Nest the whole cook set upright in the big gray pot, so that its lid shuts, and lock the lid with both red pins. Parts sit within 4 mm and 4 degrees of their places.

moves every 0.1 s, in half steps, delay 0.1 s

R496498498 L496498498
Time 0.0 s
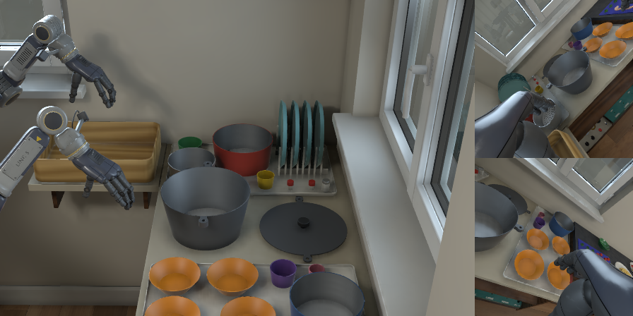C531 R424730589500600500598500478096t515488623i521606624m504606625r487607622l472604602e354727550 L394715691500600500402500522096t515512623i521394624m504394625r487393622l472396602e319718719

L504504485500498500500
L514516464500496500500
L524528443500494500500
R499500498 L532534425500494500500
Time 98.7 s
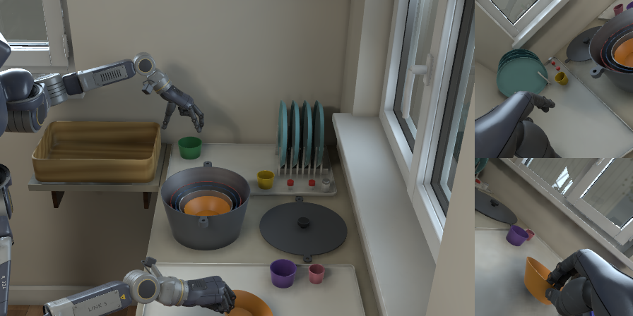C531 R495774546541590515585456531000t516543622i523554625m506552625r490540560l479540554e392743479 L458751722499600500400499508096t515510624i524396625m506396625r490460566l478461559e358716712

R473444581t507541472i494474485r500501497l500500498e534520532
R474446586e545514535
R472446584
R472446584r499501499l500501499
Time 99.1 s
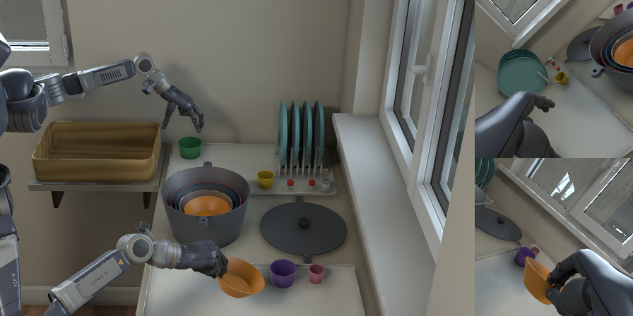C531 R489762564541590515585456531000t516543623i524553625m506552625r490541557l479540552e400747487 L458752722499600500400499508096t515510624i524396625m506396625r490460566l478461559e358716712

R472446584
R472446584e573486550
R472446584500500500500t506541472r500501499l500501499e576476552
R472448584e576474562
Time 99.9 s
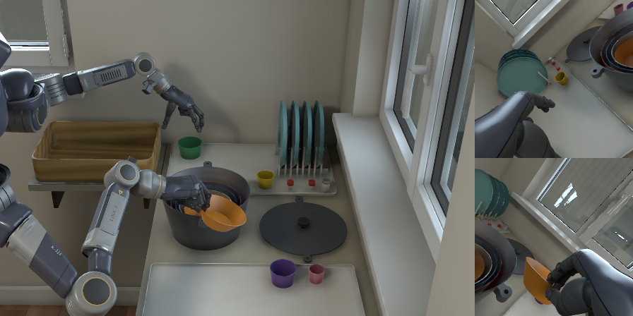C531 R478741603541590515585457531000t516543623i524553625m506552625r490542556l478542551e430738515 L458752722499600500400499508096t515510624i524396625m506396625r490460566l478461559e358716712

R467478595e538474595
R467486595e527474597
R469492596e519474596
R467496597e510476597
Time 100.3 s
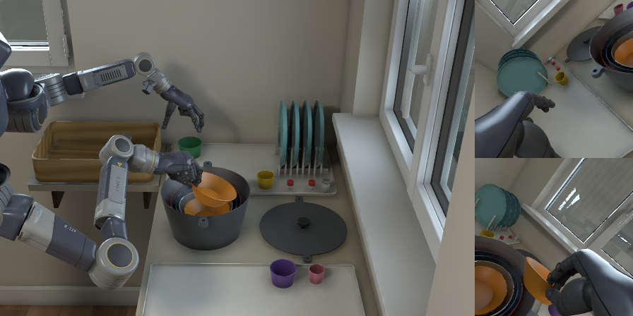C531 R472738622540590515585457531000t516543623i524553625m506552625r490542556l478542551e436734530 L458751722499600500400499508096t515510624i524396625m506396625r490460566l478461559e358716712

R468498592e501480591
R471500582500500500500e494482584
R478510561e492490559
R487526531
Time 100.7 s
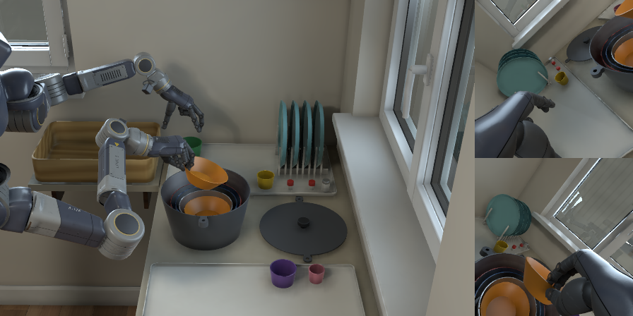C531 R466739642540591514585458531000t516543623i524553625m506552625r490542556l478542551e437729550 L458752722499600500400499508096t515510624i524396625m506396625r490460566l478461559e358716712

R496528508t506540473m498476483r500501500
hold
R498502497
hold
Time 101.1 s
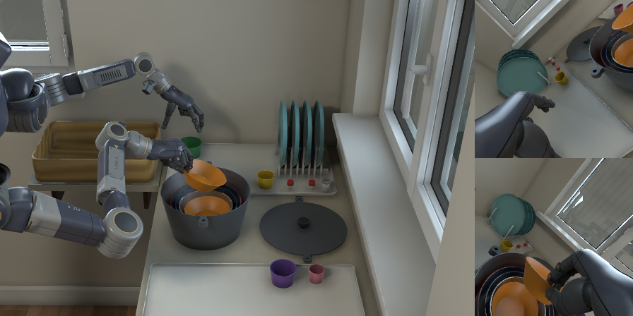C531 R465743644540591514585458531000t516542623i524553625m506552625r490543556l478542551e435731553 L458751722499600500400499508096t515510624i524396625m506396625r490460566l478461559e358716712

hold
R495510503496500498500
R495526506491500497500
R496552505493500500500
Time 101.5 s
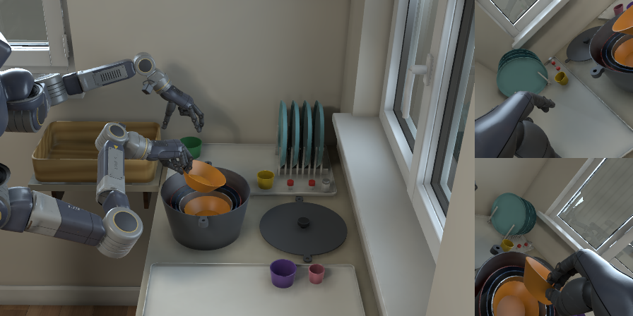C531 R465745645541591512585458532000t516542623i524553625m506552625r490543556l478542551e435731554 L458751722499600500400499508096t515510624i524396625m506396625r490460566l478461559e358716712

R498572501497500502500e488524496
R498576497498500504500e488524493
R499566496
R498552497
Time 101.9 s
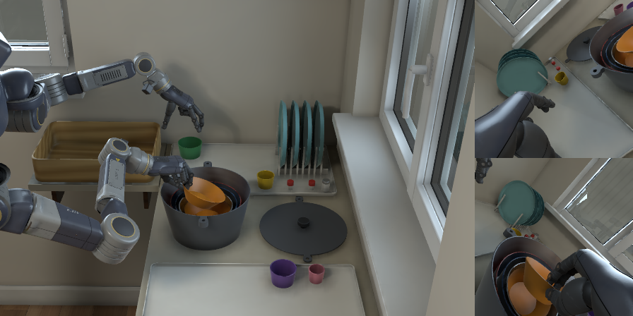C531 R465762645539592509586461534000t516542623i524553625m506552625r490543556l478542551e432737553 L458752722499600500400499508096t515510624i524396625m506396625r490460566l478461559e358716712

R499540498500500500500
R497532499t505539474
R499526498
R498514497
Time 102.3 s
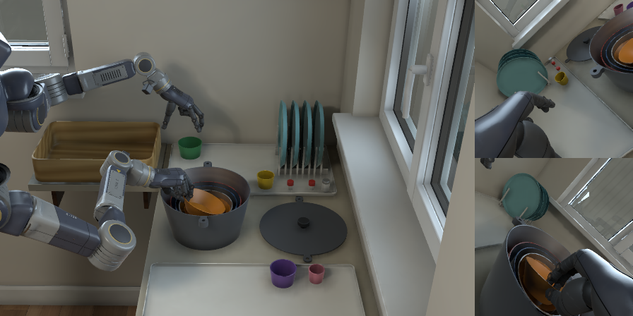C531 R465769645539592509586461534000t516542623i524553625m506552625r490543556l478542551e430739553 L458752722499600500400499508096t515510624i524396625m506396625r490460566l478461559e358716712

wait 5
R498498497
hold
hold
hold
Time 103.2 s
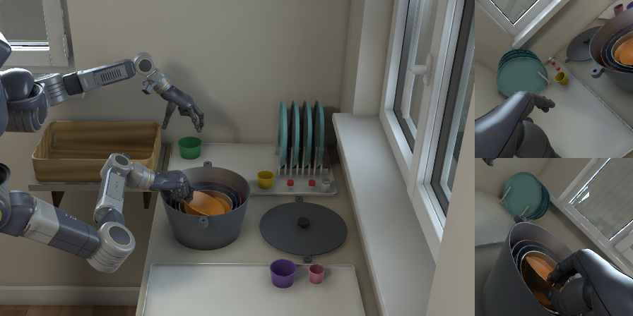C531 R465770645539592509586461534000t516542623i524553625m506552625r490543556l478542551e429740552 L458752722499600500400499508096t515510624i524396625m506396625r490460566l478461559e358716712

Rt501522490i497486494m499487493
Rt500501500i500499500m500499500
Rt500499500i500502500m500501500
Rt500498499i500503499m500502499
Rt500497499i500503499m500503499
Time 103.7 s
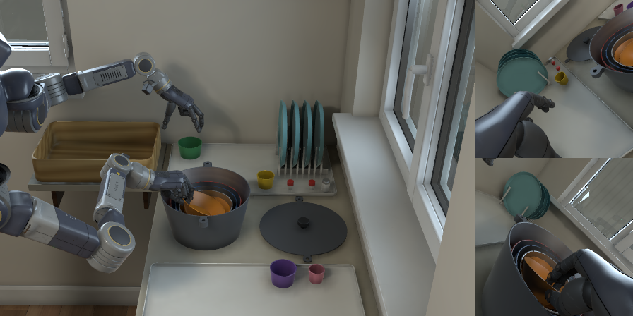C531 R465770645539592509586461534000t516540623i524555625m506555626r490543556l478542551e429740552 L458752722499600500400499508096t515510624i524396625m506396625r490460566l478461559e358716712

Ri499503500
Rm500502500
hold
Rm500502500r500500501l500500501
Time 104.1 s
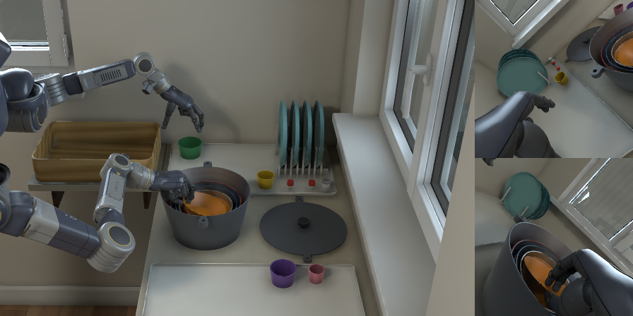C531 R465770645539592509586461534005t515537623i524558625m506557625r490543556l478542551e429740552 L458752722499600500400499508096t515510624i524396625m506396625r490460566l478461559e358716712

Rt500499501r500498503l500499504
Rt500498501i500501500r500499503l500499503
Rt500498501r500498506l501498505
R498490497t500498501r500499504l500500503
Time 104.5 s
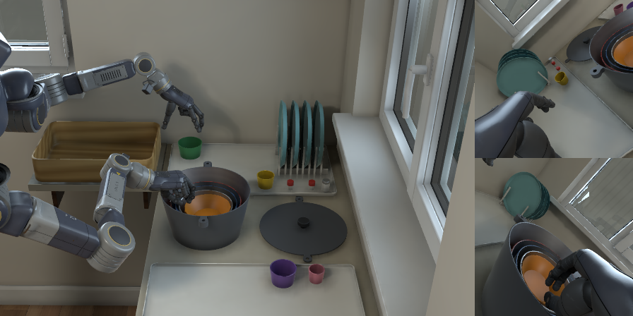C531 R465770645539592509586461534008t515536623i523559625m506559625r490542559l478541554e429740552 L458752722499600500400499508096t515510624i524396625m506396625r490460566l478461559e358716712

R498474497r500500504l500500503
R499460496r500500502l500500502e512480507
R503454498r500500502e514476507
R509448499e513476508
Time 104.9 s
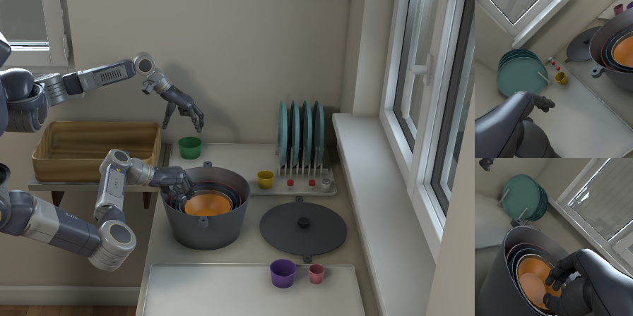C531 R465766645539592509586461534010t515534624i523559625m506559625r490541564l478540558e431738553 L458752722499600500400499508096t515510624i524396625m506396625r490460566l478461559e358716712

R512442499r500500502l501500501e514472510
R513442498t500491500i500509500m500510500r500499501
R512452497t500483500i500518500m500518500
R506468498t500476500i500524500m500524500l500499501
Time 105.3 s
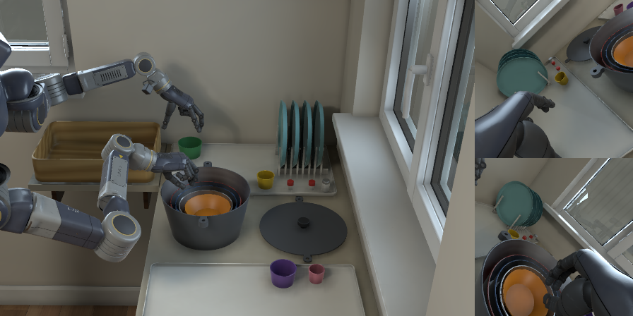C531 R467754645539592509586461534014t515532624i523561625m506561625r490541566l479540559e434733554 L458752722499600500400499508096t515510624i524396625m506396625r490460566l478461559e358716712

R502486499t500474500i500526500m500525500
Rt500480500i500519500m500519500
hold
hold
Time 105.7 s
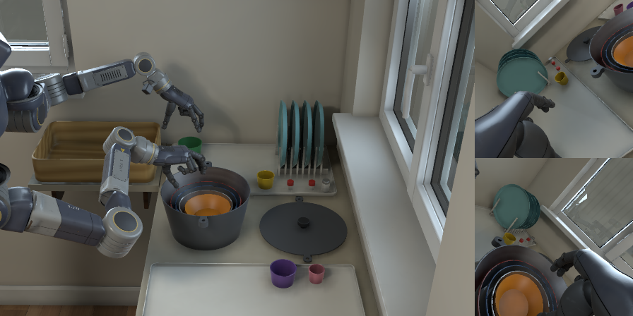C531 R469750645539592509586461534074t515503625i523592625m506591625r490540566l478539560e434731554 L458752722499600500400499508096t515510624i524396625m506396625r490460566l478461559e358716712

R498498497
hold
Rt517510502i501508498m500504500r500500501
Rt544533496i502525491m500516499r500500516l500500504
Rt556560479i502536482m499540491r496526548l497508530
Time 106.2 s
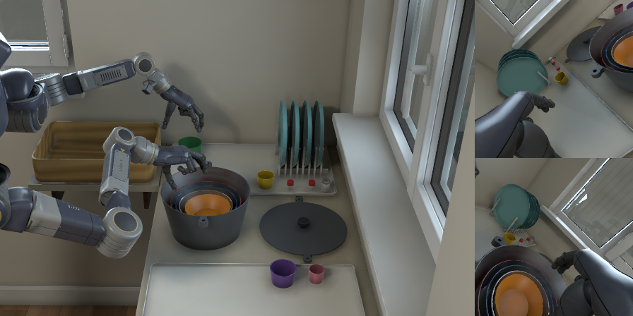C531 R469750645539592509586461534081t526503626i524601624m506598625r490540567l478539560e434731554 L458752722499600500400499508096t515510624i524396625m506396625r490460566l478461559e358716712

Rt537577460i502534478m498546482r493577546l487543544
Rt501573455m498532484r493597515l480575524
Rt482546470m499515489r497572486l482569497
Rt483519489i500504495m500507493l495535486
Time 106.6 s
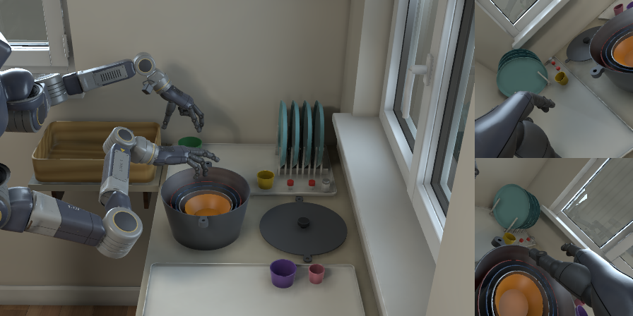C531 R469750645539592509586461534037t572591581i526639602m504646609r483624613l462596603e434731554 L458752722499600500400499508096t515510624i524396625m506396625r490460566l478461559e358716712

Rt492503500i497493507m500497502r500510492l500513490
Rt495488509i491462524m499461519r500483511l502498501
Rt489474512i491428527m500413507r504429514l506465514
Rt478461508i495422514m502407469r507404480l514429498
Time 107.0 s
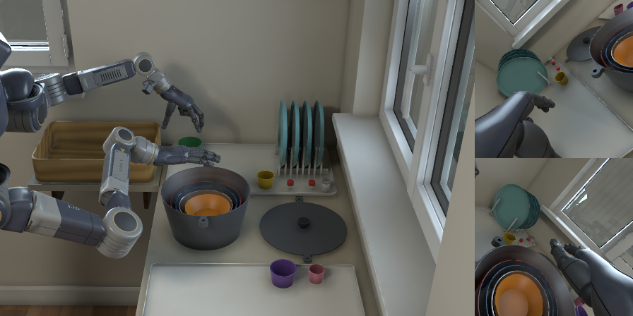C531 R469750645539592509586461534020t558598580i522628611m504637615r483637605l460617591e434731554 L458752722499600500400499508096t515510624i524396625m506396625r490460566l478461559e358716712

Rt469457497m502441450r506428453l515433470
Rt477470493i501479497m502481464r503473454l505460460
Rt487485494i500496499l505490475
Rt494497495i500498500m500499496r500500492l504499492
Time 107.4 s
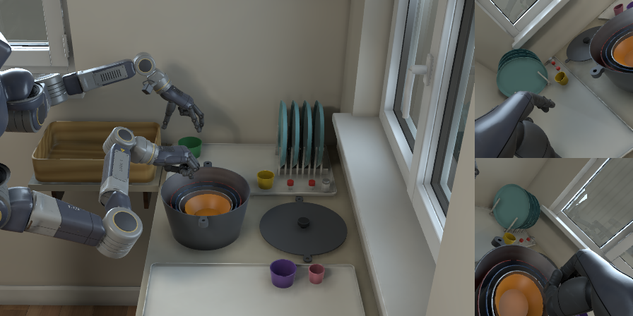C531 R469750645539592509586461534000t528550585i517553626m506544578r490540574l474539571e434731554 L458752722499600500400499508096t515510624i524396625m506396625r490460566l478461559e358716712

R499502498499502503500t496497498i500495499l502500495
R501520502498502508500t498497499i500498499m500500499l501501496
R505540504498504516500t499498500i500497499
R506562505497506524500
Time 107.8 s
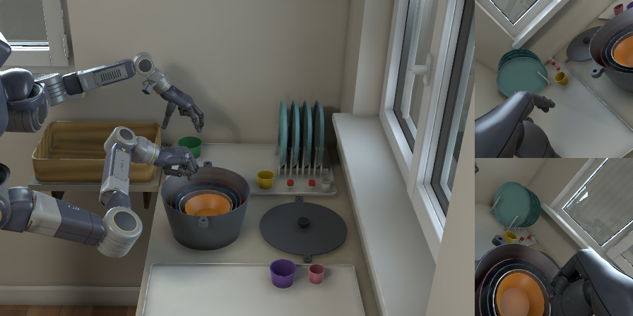C531 R469753645535594508588465533000t521545580i517549625m506544574r490540566l478538560e434732556 L458751722499600500400499508096t515510624i524396625m506396625r490460566l478461559e358716712

R507572507496506529500e489508520
R507570507496506527500e492502520
R506562505499506523500
R505550504498506518500
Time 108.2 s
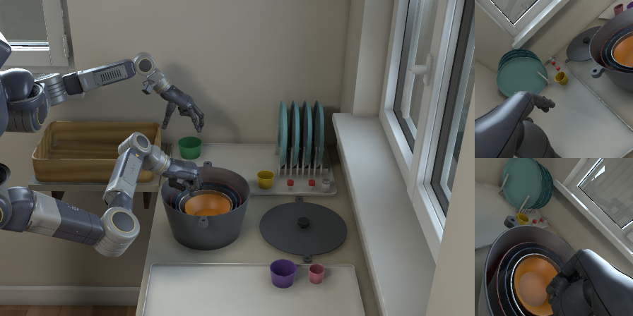C531 R470769647515599504594484529000t521545580i517548625m506544574r490540566l478539560e431734559 L458752722499600500400499508096t515510624i524396625m506396625r490460566l478461559e358716712

R501538502498504511500
R500528500
R499526498
R498526497
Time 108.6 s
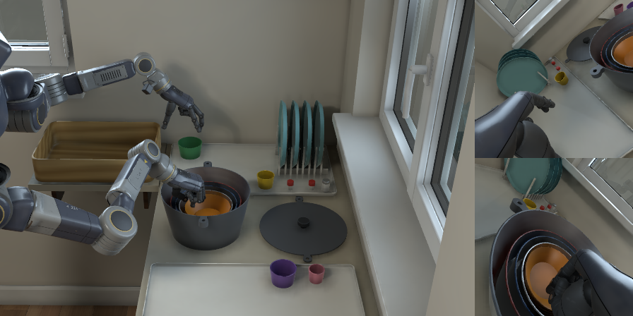C531 R471777648508600502596492527000t521545580i517548625m506544574r490540566l478539560e430736561 L458752722499600500400499508096t515510624i524396625m506396625r490460566l478461559e358716712

R498524497
R498514497
hold
R499498498
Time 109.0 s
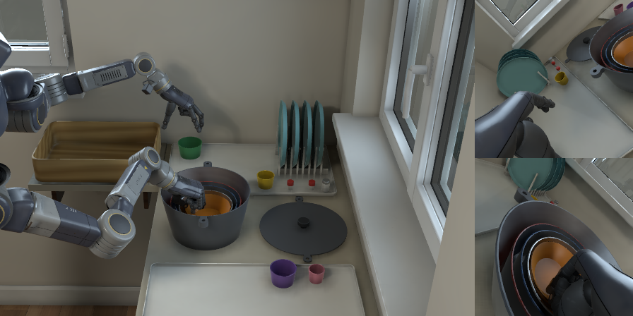C531 R471782648508600502596491527000t521545580i517548625m506544574r490540566l478539560e429737561 L458752722499600500400499508096t515510624i524396625m506396625r490460566l478461559e358716712

hold
hold
R493496497
R491494497
R488496496
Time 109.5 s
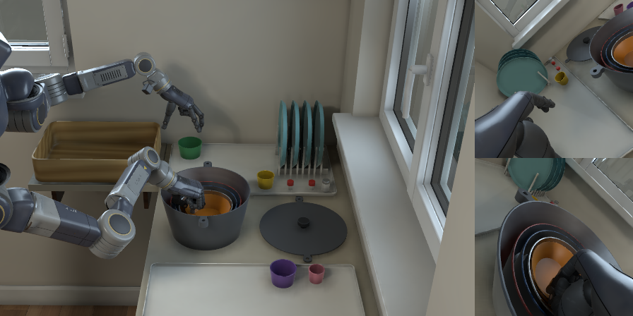C531 R470781648508600502596491527000t521545580i517548625m506544574r490540566l478539560e429737561 L458752722499600500400499508096t515510624i524396625m506396625r490460566l478461559e358716712

R491496497
R493496497
hold
hold
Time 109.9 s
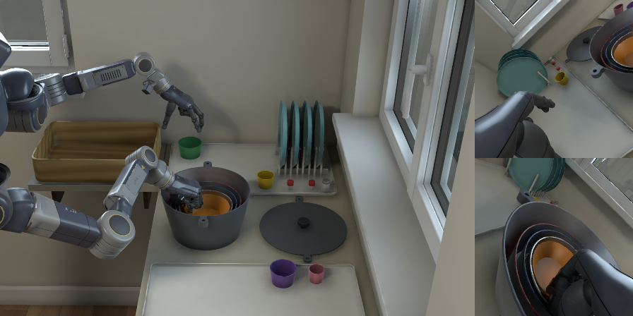C531 R469781648509600502596491527000t521545580i517548625m506544574r490540566l478539560e428738560 L458752722499600500400499508096t515510624i524396625m506396625r490460566l478461559e358716712

hold
R496498498
hold
R496498498
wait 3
R496498498
Rt500499500
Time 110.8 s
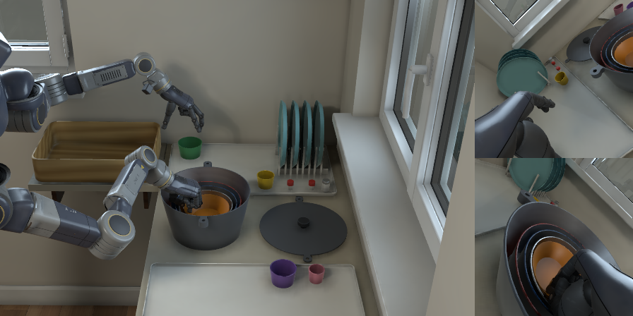C531 R468780648508600502596491527000t521545580i517548625m506544574r490540566l478539560e428738560 L458752722499600500400499508096t515510624i524396625m506396625r490460566l478461559e358716712

hold
hold
R496500498
hold
hold
R496498498t499500500
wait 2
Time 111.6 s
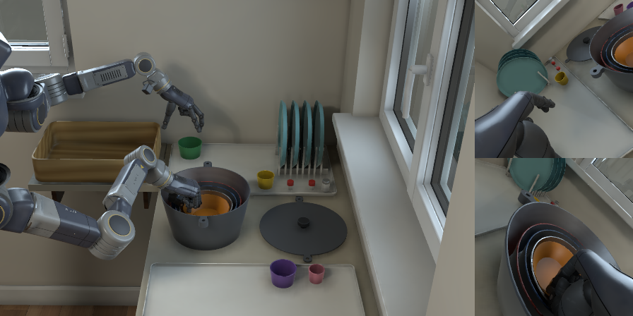C531 R468780648508600502596491527000t521544580i517548625m506544574r490540566l478539560e428738560 L458752722499600500400499508096t515510624i524396625m506396625r490460566l478461559e358716712

R501490497
R503478498
R503458498t501500500
R501438497e517470503
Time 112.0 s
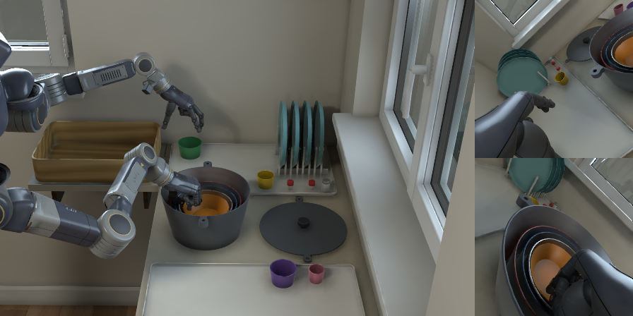C531 R468777648508600502596491527000t520544580i517548625m506544574r490540566l478539560e429737560 L458752722499600500400499508096t515510624i524396625m506396625r490460566l478461559e358716712

R501414497
R506402498499500503500
R528410503497500507500
R552430506497500509500
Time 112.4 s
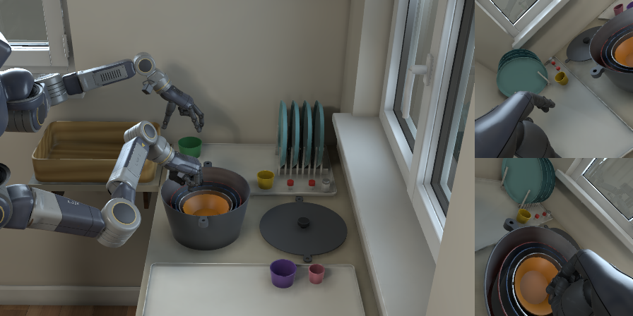C531 R471757648506600502596494527000t521544580i517548625m506544574r490540566l478539560e433727563 L458751722499600500400499508096t515510624i524396625m506396625r490460566l478461559e358716712

R555452506498500511500
R544468504498500508500
R523482501
R506492498500500500500
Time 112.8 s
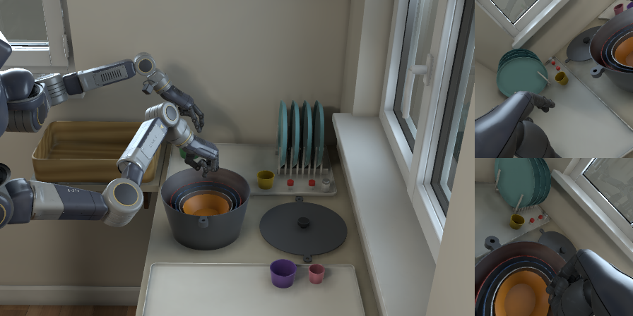C531 R480750649500600500596500527000t521544580i517548625m506544574r490540566l478539560e434719568 L458752722499600500400499508096t515510624i524396625m506396625r490460566l478461559e358716712

hold
hold
B501500501
B508503508
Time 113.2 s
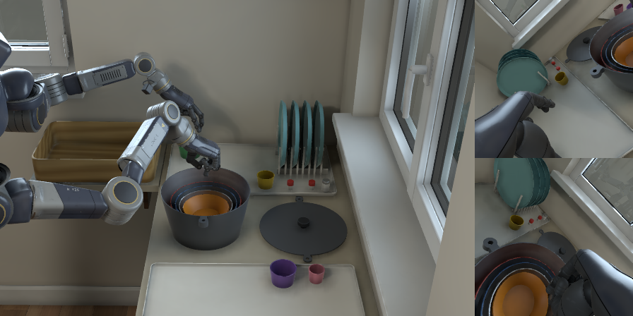C531 R481749650500600500596500527000t521544580i517548625m506544574r490540566l478539560e434719568 L458751722499600500400499508096t515510624i524396625m506396625r490460566l478461559e358716712

B520508521
B532512534
B539515541
R504504502 B541516542
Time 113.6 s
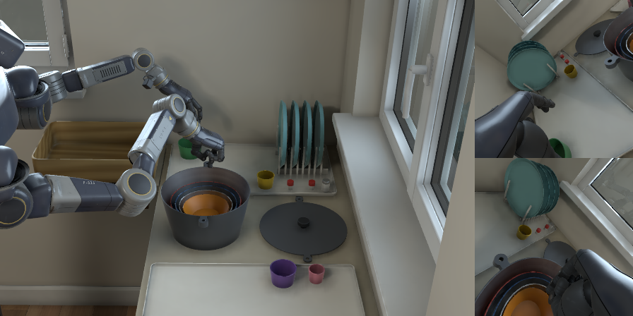C531 R484749664500600500594500534000t521544580i517548625m506544574r490540566l478539560e442718577 L456751734500600500400500500096t515510624i524396625m506396625r490460566l478461559e358716717

B535514536
B524509525
B509504511
hold
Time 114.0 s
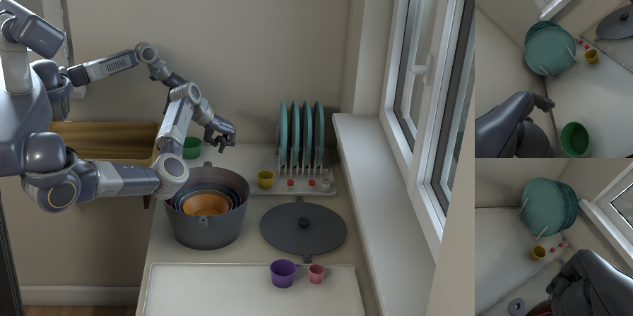C531 R490750685500600499590500543000t521544580i517548625m506544574r490540566l478539560e458719596 L456752753499600499400499491096t515510624i524396625m506396625r490460566l478461559e357716725

hold
hold
hold
hold
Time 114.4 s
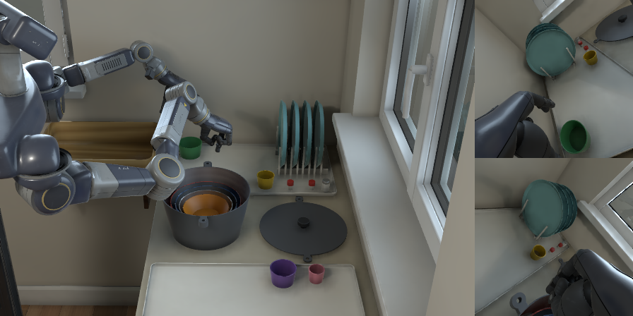C531 R489750683500600500590500543000t521544580i517548625m506544574r490540566l478539560e457719595 L454751751500600500400500491096t515510624i524396625m506396625r490460566l478461559e357716725

hold
hold
hold
hold
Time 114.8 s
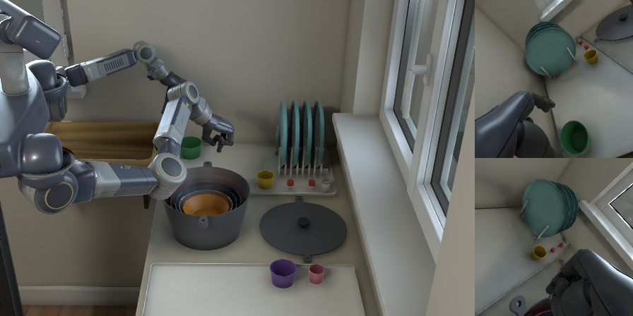C531 R489749683500600500590500543000t521544580i517548625m506544574r490540566l478539560e457719595 L455751751499600500400499491096t515510624i524396625m506396625r490460566l478461559e357716725

R507500471 L504520502500498500500
R515500444 L511546509500496500500
R524500418 L518564512500494500500
R527500404 L520572511502494499500e520532494
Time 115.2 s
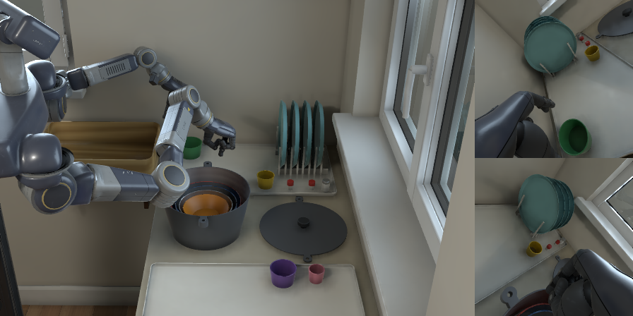C531 R492750673500600500590500543000t521544580i517548625m506544574r490540566l478539560e461723586 L457760753499600499401499488096t515510624i524396625m506396625r490460566l478461559e360720724

R529500396 L515572512502492499500e520530494
R527500397 L513566513e522528493
R527500397e513524416 L511554509502496499500e520522494
R529500396e508522415 L507538507502496499500
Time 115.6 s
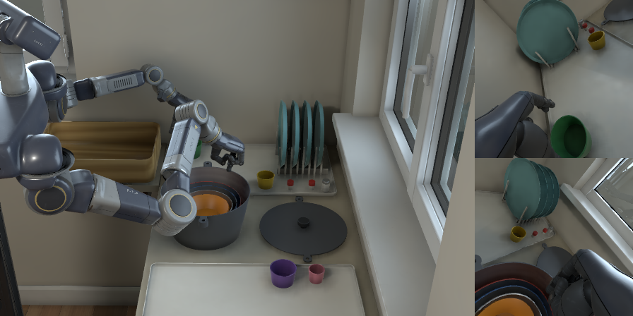C531 R499750651501600500590499543000t521544580i517548625m506544574r490540566l478539560e465731567 L460775756500600500401500484096t515510624i524396625m506396625r490460566l478461559e363726723

R527500394e500524418 L504518502
R529500396e493524422 L502504499500498500500
R529500396e490522425
R529500396e486518425
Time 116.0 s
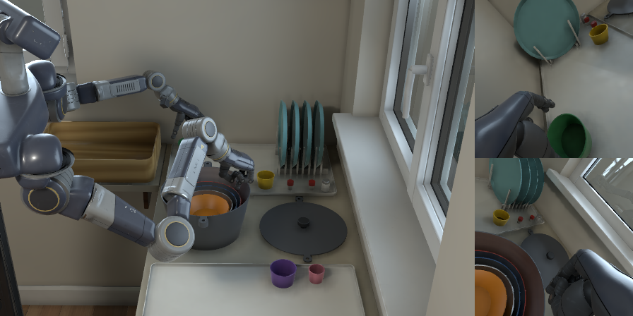C531 R505750628500600500590500543000t521544580i517548625m506544574r490540566l478539560e464736549 L461778757500600500402500482096t515510624i524396625m506396625r490460566l478461559e365727722

R529500396
R529502396
R529502396
R529500396e476510439
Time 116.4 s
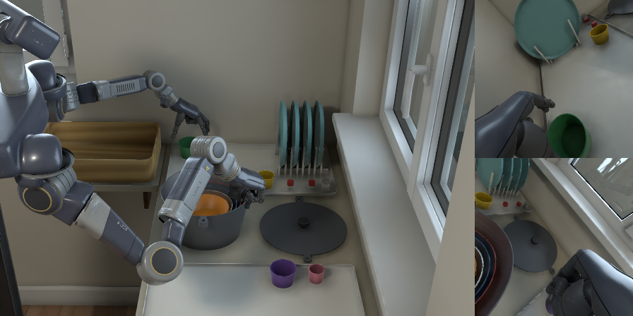C531 R511751609500600500590500543000t521544580i517548625m506544574r490540566l478539560e460740537 L461778757500600500402500482096t515510624i524396625m506396625r490460566l478461559e365727722

R529500396e475506442
R530500398e472504449
R527500404e474502455
R523500412
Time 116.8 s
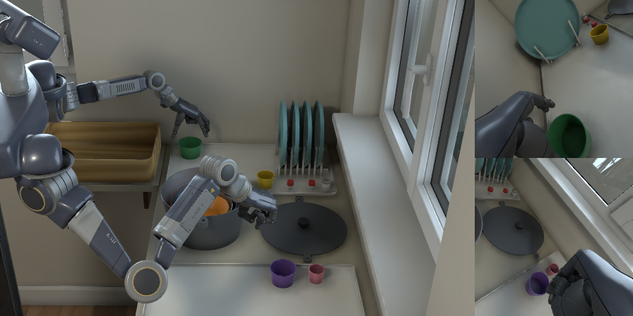C531 R517751587500600500590500543000t521544580i517548625m506544574r490540566l478539560e454742525 L461778757500600500402500482096t515510624i524396625m506396625r490460566l478461559e365727722

R518500430
R514500449
R506500474
R500500493
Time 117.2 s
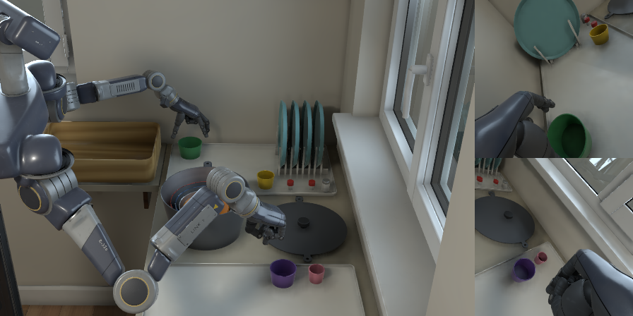C531 R521751573500600500590500543000t521544580i517548625m506544574r490540566l478539560e449742518 L461778757500600500402500482096t515510624i524396625m506396625r490460566l478461559e365727722

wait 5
R499500498
hold
hold
hold
L496512498
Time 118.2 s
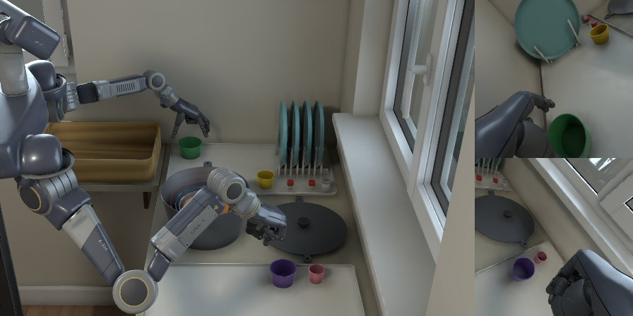C531 R521751573500600500590500543000t521544580i517548625m506544574r490540566l478539560e449742518 L461778757500600500402500482096t515510624i524396625m506396625r490460566l478461559e365727722

L494524499
L496528501
L499524498t500495501i500504501m500504500
L499522498t500494501
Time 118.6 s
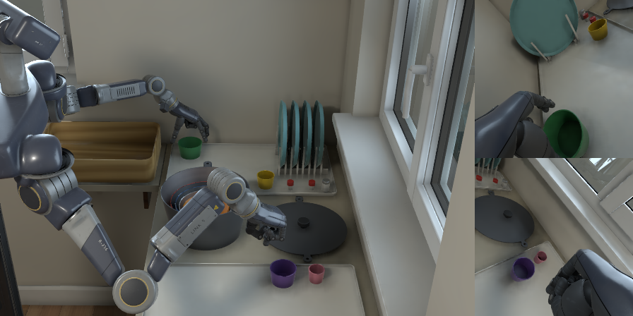C531 R521751573500600500590500543000t521544580i517548625m506544574r490540566l478539560e449742518 L461783757500600500402500482096t515510624i524397625m506397625r490460566l478461559e365730721

L499520498t500494501i500504500m500505500
L499512498i500503499m500505500
Li500503499m500505500
Lt500504500i500504500m500505500
